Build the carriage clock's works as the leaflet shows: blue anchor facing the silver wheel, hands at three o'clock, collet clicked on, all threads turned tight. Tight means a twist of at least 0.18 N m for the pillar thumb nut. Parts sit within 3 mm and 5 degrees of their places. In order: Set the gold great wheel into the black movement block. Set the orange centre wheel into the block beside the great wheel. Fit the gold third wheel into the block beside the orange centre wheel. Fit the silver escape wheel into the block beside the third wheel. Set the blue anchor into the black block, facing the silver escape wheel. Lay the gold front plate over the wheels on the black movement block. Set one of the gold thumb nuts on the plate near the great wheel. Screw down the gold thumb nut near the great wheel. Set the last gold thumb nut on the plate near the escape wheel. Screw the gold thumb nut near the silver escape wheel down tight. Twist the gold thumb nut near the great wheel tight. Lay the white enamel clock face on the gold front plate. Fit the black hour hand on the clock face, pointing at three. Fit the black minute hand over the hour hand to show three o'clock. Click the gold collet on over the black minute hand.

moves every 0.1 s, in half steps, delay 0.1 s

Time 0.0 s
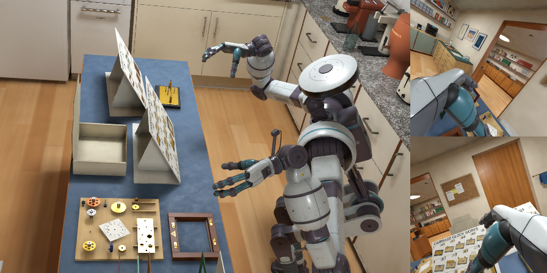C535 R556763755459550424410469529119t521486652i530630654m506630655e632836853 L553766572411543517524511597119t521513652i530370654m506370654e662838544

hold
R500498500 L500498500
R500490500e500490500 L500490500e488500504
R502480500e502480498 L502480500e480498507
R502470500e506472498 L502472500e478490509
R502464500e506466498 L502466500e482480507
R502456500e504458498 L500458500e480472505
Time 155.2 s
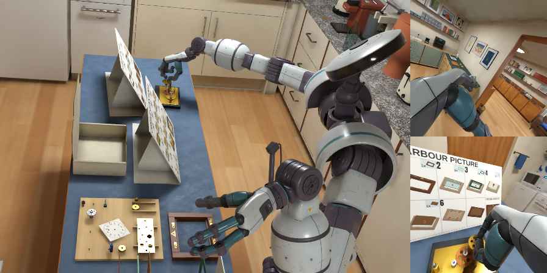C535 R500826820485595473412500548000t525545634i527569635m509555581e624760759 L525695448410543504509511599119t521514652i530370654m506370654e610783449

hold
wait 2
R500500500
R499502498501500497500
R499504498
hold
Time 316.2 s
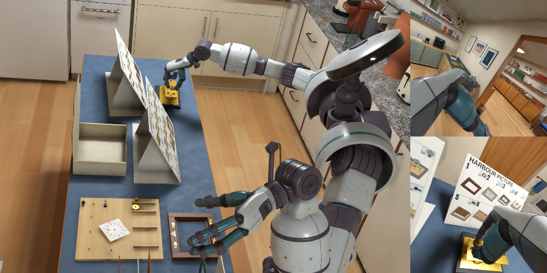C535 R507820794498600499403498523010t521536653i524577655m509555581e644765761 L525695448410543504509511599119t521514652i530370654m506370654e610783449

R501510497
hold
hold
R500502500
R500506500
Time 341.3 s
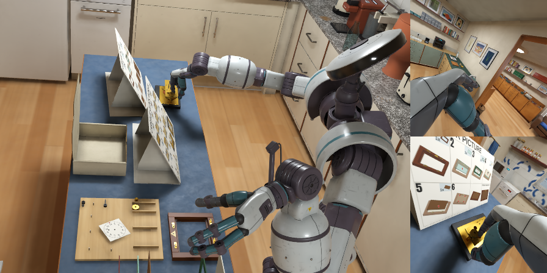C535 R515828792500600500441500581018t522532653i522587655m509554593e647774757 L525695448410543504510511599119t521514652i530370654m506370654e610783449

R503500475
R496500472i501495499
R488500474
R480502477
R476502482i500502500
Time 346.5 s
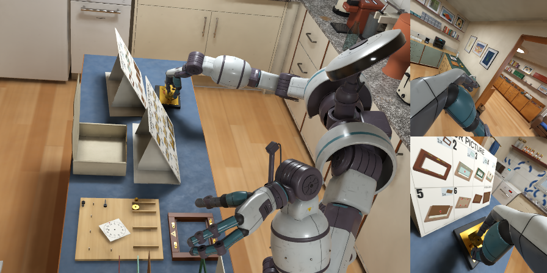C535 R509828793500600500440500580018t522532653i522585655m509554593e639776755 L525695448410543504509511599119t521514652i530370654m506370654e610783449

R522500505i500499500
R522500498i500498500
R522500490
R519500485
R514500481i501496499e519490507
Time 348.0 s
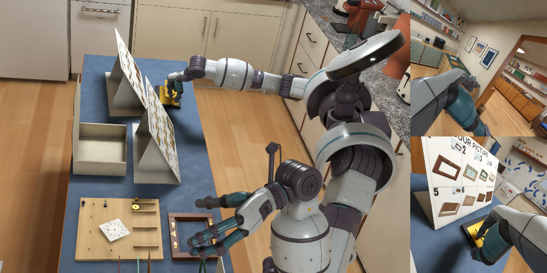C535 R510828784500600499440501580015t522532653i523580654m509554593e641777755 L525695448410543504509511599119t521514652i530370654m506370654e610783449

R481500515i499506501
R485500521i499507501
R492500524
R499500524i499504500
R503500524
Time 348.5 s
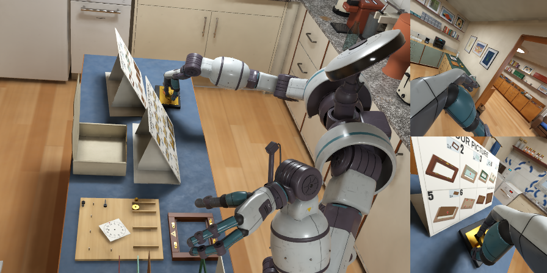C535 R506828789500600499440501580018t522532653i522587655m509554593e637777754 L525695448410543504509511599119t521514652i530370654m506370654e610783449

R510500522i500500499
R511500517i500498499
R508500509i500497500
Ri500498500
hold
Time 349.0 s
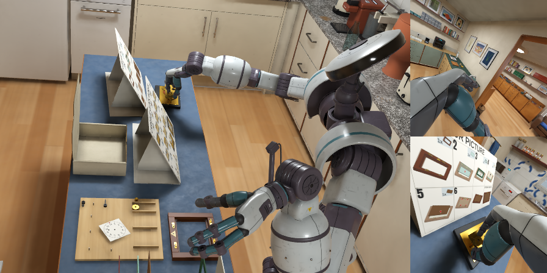C535 R508828793500600500440500580018t522532653i522586655m509554593e639776755 L525695448410543504509511599119t521514652i530370654m506370654e610783449

hold
R509500503
R518498505i500499500
R524498504
R522500498
R521502491i500498500
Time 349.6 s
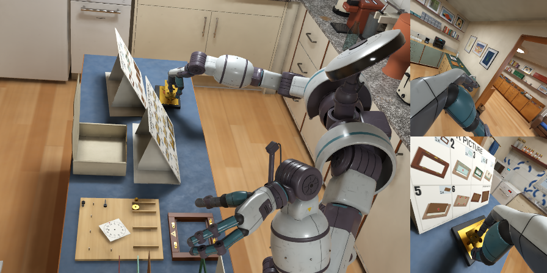C535 R512828793500600500440500580018t522532653i522586655m509554593e642775756 L525695448410543504510511599119t521514652i530370654m506370654e610783449

R519500485i500497500
R516500480e519488507
R509500477500500500500i501495499
R503500475i501493498
R496500472i501492498
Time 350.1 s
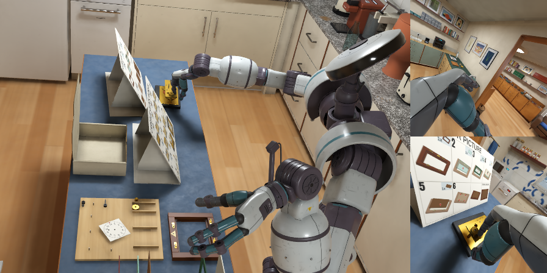C535 R516828790500600500441500581019t522532653i522587655m509554593e647773758 L525695448410543504510511599119t521514652i530370654m506370654e610783449

R487500473
R481502474
R473502477
R471502485i500501501
R473502496i500503501
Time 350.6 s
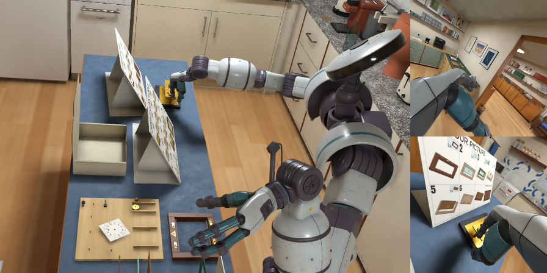C535 R513828784500600500441500581015t522532653i523579653m509554593e645775756 L525695448410543504509511599119t521514652i530370654m506370654e610783449

R476500503i500503501
R479500511i499504501
R481500515i499504501
R487500520i499505501
R492500524i498506501
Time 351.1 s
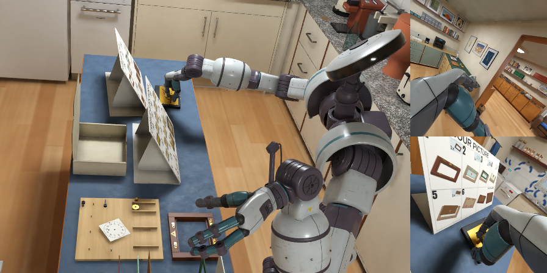C535 R507828786500600500440500580016t522532653i523582655m509554593e639777754 L525695448410543504509511599119t521514652i530370654m506370654e610783449

R497500525i499504500
R503500524
R510500522
R514500517
R509498511i500499500
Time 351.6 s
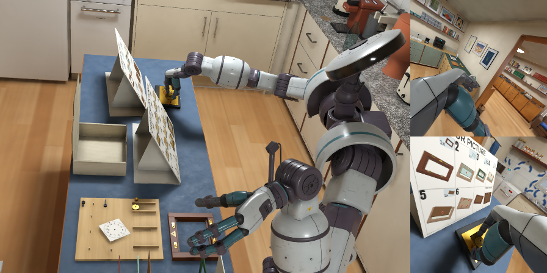C535 R508828792500600500441500580018t522532653i522586655m509554593e639776755 L525695448410543504509511599119t521514652i530370654m506370654e610783449

Ri500498500
hold
hold
R500476500
R500446500
R500420500
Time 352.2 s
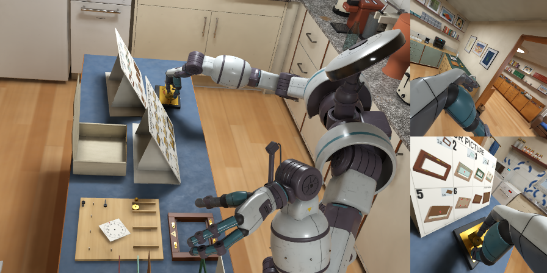C535 R508827793500600500441500580017t522532653i522585655m509554593e639775755 L525695448410543504509511599119t521514652i530370654m506370654e610783449

R500418493e499464517
R497418469502496503500
R492426439504492507500
R490436414505488508500
R488446400506484510500
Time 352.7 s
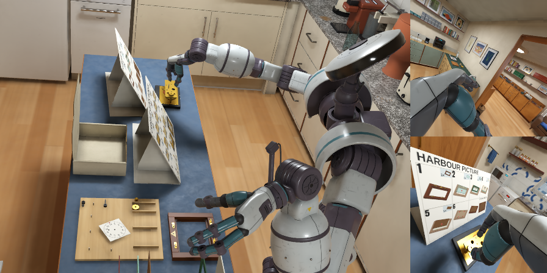C535 R507806787497600502438497579017t522532653i523585655m509554593e640768759 L525695448410543504509511599119t521514652i530370654m506370654e610783449

R488452396508484512500
R488452396508484512500
R488452396505484511500
R486454397505484511500e491504497
R486454397506484510500e485506495
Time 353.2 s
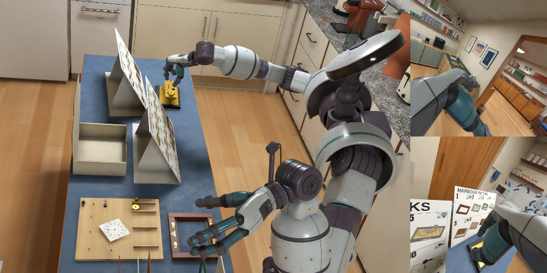C535 R504792760486599508429485569017t522532653i523585655m509554593e642768759 L525695448410543504509511599119t521514652i530370654m506370654e610783449

R486452397508484512500e481510493
R488454396506484513500e474516488
R489454398506484513500e471516488
R488454396506484510500e463518486
R486452397508484512500
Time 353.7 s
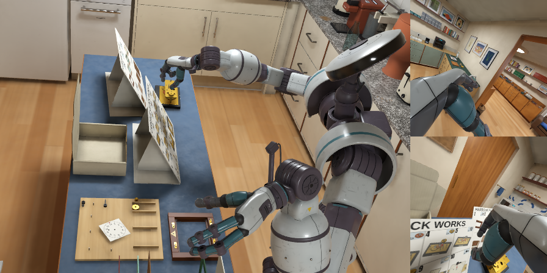C535 R501780734474596511423472557017t522532653i523585655m509554593e637771757 L525695448410543504509511599119t521514652i530370654m506370654e610783449

R486452397508484512500
R486454397506484510500
R488460396505484508500
R486468393503482505500e436518470
R483480392502482499500
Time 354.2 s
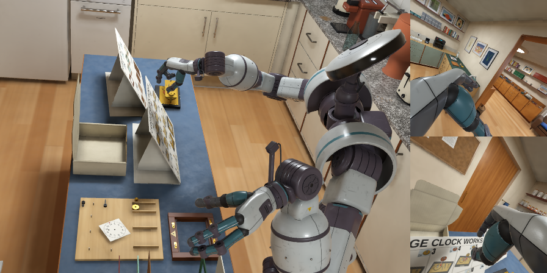C535 R497767707463592513419461544017t522532653i523585655m509554593e623777751 L525695448410543504509511599119t521514652i530370654m506370654e610783449

R482488390501480494500
R481498389500480488500
R481502389499480487500
R481506389497480485500e418508446
R481508389499480484500
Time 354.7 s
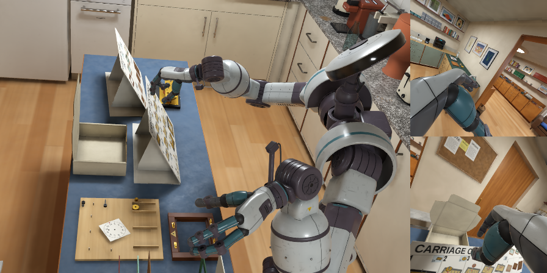C535 R493765678466594508411465529017t522532653i523585655m509554593e602782739 L525695448410543504509511599119t521514652i530370654m506370654e610783449

R481504389500478486500
R480506387499478487500
R481504389497480485500
R481504389497480485500e427496430
R483504388499480487500e431494430
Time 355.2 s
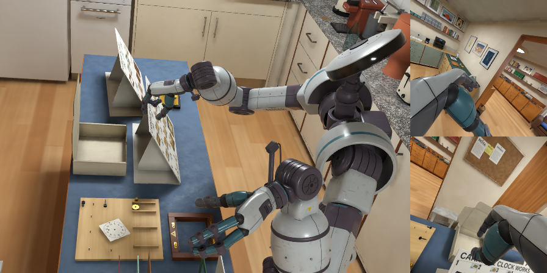C535 R489766648478598503403478511017t522532653i523585655m509554593e582784722 L525695448410543504509511599119t521514652i530370654m506370654e610783449

R481506389499480487500e434494426
R481508389497480485500e439494423
R480512391499480487500
R484534401500482488500
R486564419498486489500
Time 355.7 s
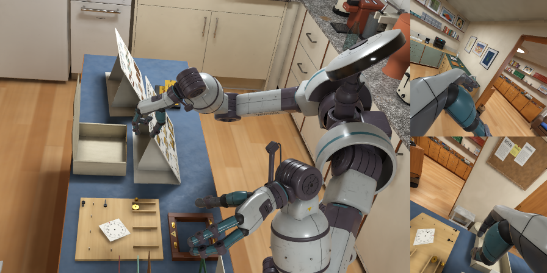C535 R485768619491600500401491494017t522532653i523585655m509554593e565782702 L525695448410543504509511599119t521514652i530370654m506370654e610783449

R492590450498492494500
R495606482499496498500
R500614500
R502616503e552548519
R501616502e550544518
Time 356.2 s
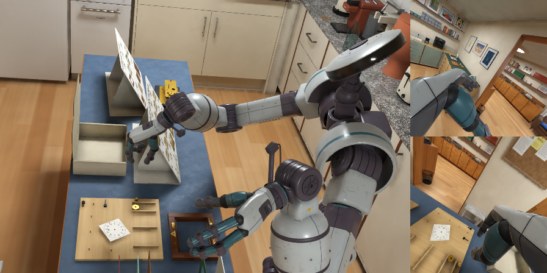C535 R484791607497600500401497487017t522532653i523585655m509554593e569791695 L525695448410543504509511599119t521514652i530370654m506370654e610783449

R499616503
R501614502
R499606503
R501586502
R501562502
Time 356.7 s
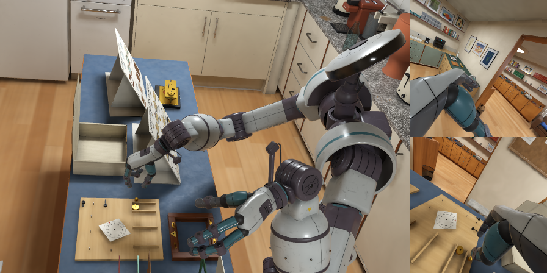C535 R484820607497600499401497487017t522532653i523585655m509554593e580802698 L525695448410543504509511599119t521514652i530370654m506370654e610783449

R500530500
R500512500
hold
hold
R502518485
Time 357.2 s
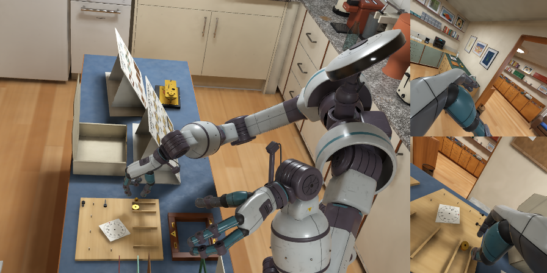C535 R484829607496600499401496487017t522532653i523585655m509554593e584805697 L525695448410543504509511599119t521514652i530370654m506370654e610783449

R503536472e502510485
R505548471
R502540485
R501538494
R502530499
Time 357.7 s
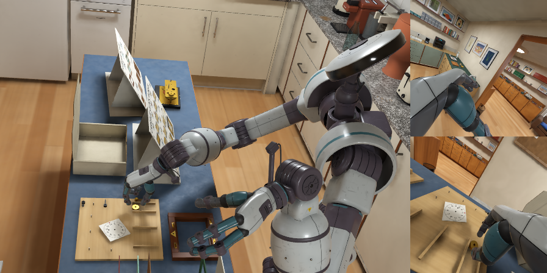C535 R485837603497600499401497487017t522532653i523585655m509554593e585808694 L525695448410543504509511599119t521514652i530370654m506370654e610783449

R500518500
hold
R500500500
hold
Rt499501500i500497500
Rt500504500i501494500
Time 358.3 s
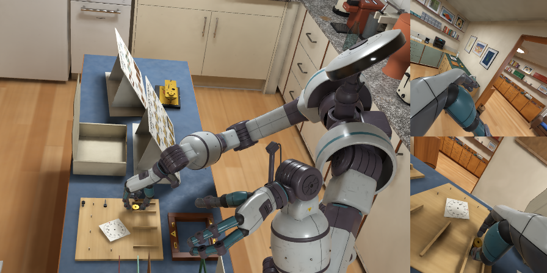C535 R485841602496600499401496487017t522532653i523585655m509554593e586809694 L525695448410543504509511599119t521514652i530370654m506370654e610783449

Ri501494500
Rt500504500i501494500
Rt500504500i501494500
Rt500501500i500498499
Rt500504499i500495498m500500498
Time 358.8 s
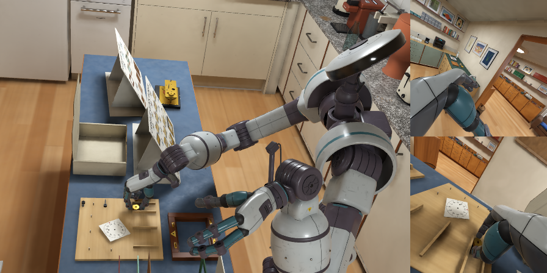C535 R485841602496600499401496487010t522535653i524578656m509554593e586809694 L525695448410543504509511599119t521514652i530370654m506370654e610783449

Rt500505499i500494498m500499496
Rt500507499i501493499
Rm500500496
Rm500500496
Rt501506498m500500496
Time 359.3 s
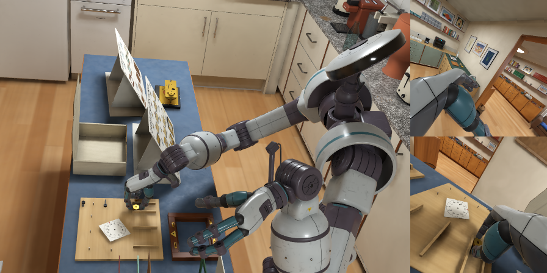C535 R485841602496600499401496487009t521536654i523577655m509553588e586809694 L525695448410543504509511599119t521514652i530370654m506370654e610783449

Rm500500496
R500500500
R500494500m500501497
R500486500
R500476500
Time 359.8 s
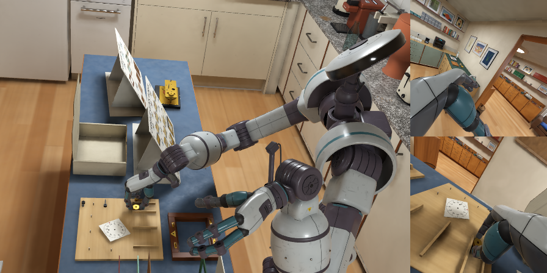C535 R485841602496600499401496487009t522536653i523577655m509554583e586809694 L525695448410543504509511599119t521514652i530370654m506370654e610783449

R500470500
R500456500
R499446498
R500448500
R500460500e484484505
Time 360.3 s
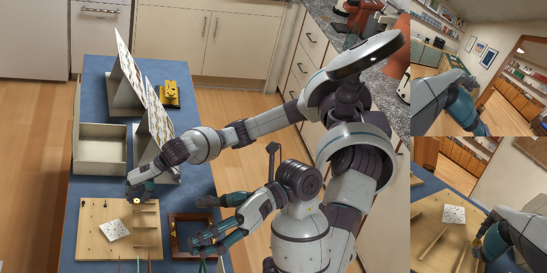C535 R485830602496600499401496487010t522536653i523577655m509555582e583806694 L525695448410543504509511599119t521514652i530370654m506370654e610783449

R500480500
hold
R500500500
hold
hold
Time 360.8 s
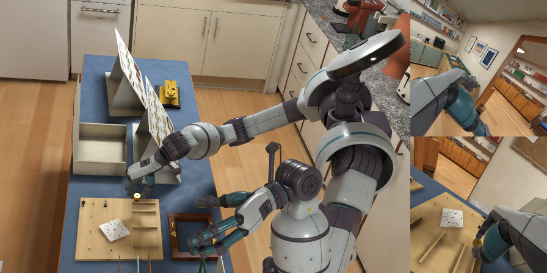C535 R485826602496600499401496487010t522536653i523577655m509555582e581805694 L525695448410543504509511599119t521514652i530370654m506370654e610783449

hold
R500472500
R500440500
R499408498
R502398499e460464497
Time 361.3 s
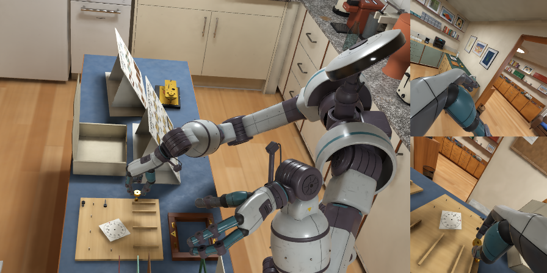C535 R485820603496600499401496487010t522536653i523577655m509555582e579803694 L525695448410543504509511599119t521514652i530370654m506370654e610783449

R502386499e453456497
R500384500e451452494
R500386500
R500386507
R505394526501502502500
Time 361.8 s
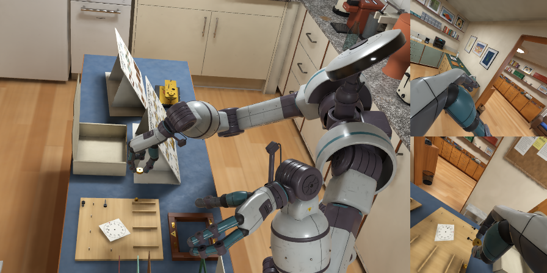C535 R485791603496600499401496487010t522536653i523577655m509555582e568792693 L525695448410543504509511599119t521514652i530370654m506370654e610783449

R506404551500504504500
R510432579503506508500
R512458600504508509500e526482571
R514480610504510509500e544490583
R513488613502510511500
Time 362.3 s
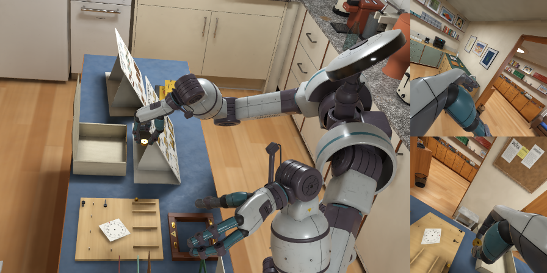C535 R486771618490600501401490491010t522536653i523577655m509555582e566784701 L525696448410543504510511599119t521514652i530370654m506370654e610784449

R515494612504510509500
R515496612505510511500
R515496612505510511500
R513496613503510512500
R513496613503508512500e579486578
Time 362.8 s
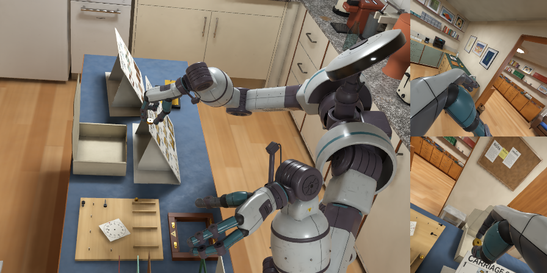C535 R489769647480598505402481499010t522536653i523577655m509555582e583784723 L525695448410543504510511599119t521514652i530370654m506370654e610783449

R513496613505510511500
R516496613505510511500
R515494612503510512500
R515496612503510512500
R515496612503510512500
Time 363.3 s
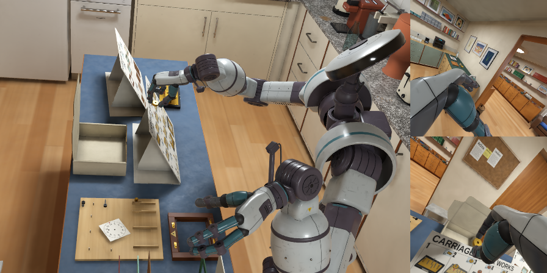C535 R492767680470595510405469507010t522536653i523577655m509555582e609779745 L525695448410543504510511599119t521514652i530370654m506370654e610783449

R513496613504510509500
R513498613504508509500e590458552
R512502611503508508500e588454548
R513508613502508506500e586454542
R512516611499508503500e579456535
